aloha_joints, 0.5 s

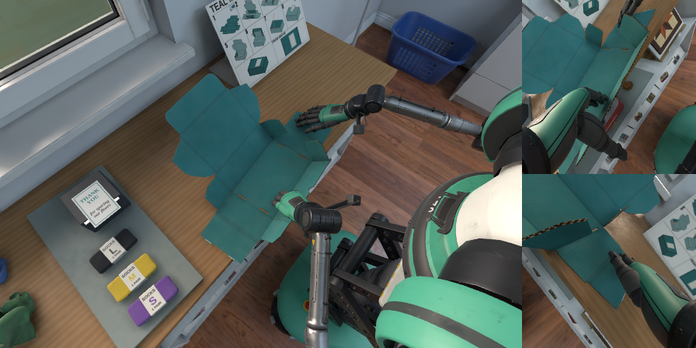R joints -6 41 -6 114 37 -59 0, 418 -271 775, -5 -3 -100, 94 34 -5, 30, tips 56 104 74, 27 144 96, 4 154 101, -18 145 97, -40 123 85. L joints 4 31 -43 132 9 -82 29, 313 50 811, -12 4 -99, -90 42 13, 96, tips 15 12 123, 21 -105 124, 4 -107 126, -13 -107 122, -28 -105 102. Torso joints 283. Base. Camera 248 317 1545, 27 -37 -89, -77 -64 3
[0.075, 0.533, -0.742, 2.299, 0.154, -1.428, 0.499, 1.00, 0.015, 0.012, 0.123, 0.021, -0.105, 0.124, 0.004, -0.107, 0.126, -0.013, -0.107, 0.122, -0.028, -0.105, 0.102, -0.112, 0.720, -0.112, 1.991, 0.652, -1.037, 0.009, 0.31, 0.056, 0.104, 0.074, 0.027, 0.144, 0.096, 0.004, 0.154, 0.101, -0.018, 0.145, 0.097, -0.040, 0.123, 0.085, 0.283, 0.000, 0.000, 0.000]

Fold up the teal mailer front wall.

[0.033, 0.601, -0.726, 2.349, 0.189, -1.390, 0.470, 1.00, 0.015, 0.012, 0.123, 0.022, -0.107, 0.124, 0.004, -0.107, 0.126, -0.012, -0.107, 0.122, -0.028, -0.105, 0.102, -0.241, 0.714, -0.073, 2.092, 0.582, -1.053, 0.100, 0.15, 0.055, 0.104, 0.074, 0.027, 0.143, 0.097, 0.006, 0.141, 0.114, -0.018, 0.144, 0.098, -0.040, 0.122, 0.086, 0.283, 0.000, 0.000, 0.000]
